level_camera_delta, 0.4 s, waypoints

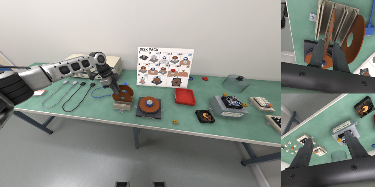R 513 229 114, 14 96 26, -88 0 48, 64. L -140 399 411, 29 96 -5, 14 0 99, 18. Base. Head 0 46. Camera 533, 0 72 70, 100 0 0

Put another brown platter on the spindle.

R500500500500500500500 L502504500500500500500 B500500500
